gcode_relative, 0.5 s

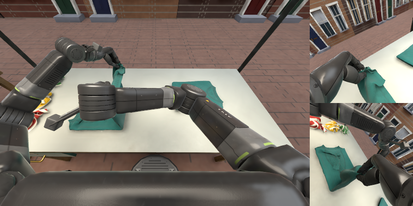R 315 207 1088, 21 7 -97, 79 57 21, 1, tips 14 36 125, 21 51 126, 3 53 124, -12 47 121, -28 49 109. L 579 208 1087, 17 -38 -91, -95 18 -25, 0, tips 16 -34 124, 21 -50 125, 2 -48 126, -12 -47 122, -28 -49 109. Base. Head 0 54. Camera 69 3 1432, 58 0 -81, 0 -100 0

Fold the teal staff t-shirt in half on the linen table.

T1 G91 G1 X0.3 Y-4.4 Z-0.3 A0.0 B0.0 C0.0 S0.0
T2 G91 G1 X0.8 Y-3.7 Z0.1
M100 (base) 0.0 2.0 0.0
